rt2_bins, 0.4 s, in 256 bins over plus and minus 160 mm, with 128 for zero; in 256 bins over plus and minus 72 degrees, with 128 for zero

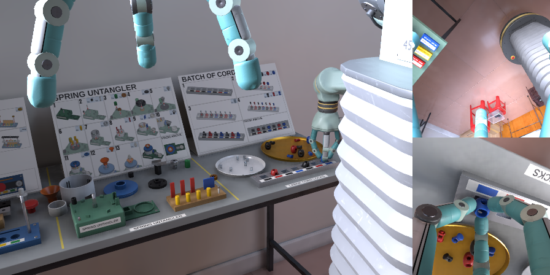R 9 -543 38, 0 0 -100, 99 12 0, 17, tips 0 -15 147, 14 9 147, -15 9 147. L 538 260 497, 0 0 -100, 0 -100 0, 142, tips 0 82 147, 71 -41 147, -71 -41 147. Base. Camera 536 581 553, -12 -93 -34, -99 15 -5

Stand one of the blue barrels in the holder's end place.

0 129 128 125 128 128 128 251 128 128 128 128 128 128 128 128 128 128 128 128 128 128 128 0 128 128 128 128 128 128 128 128 128 128 128 128
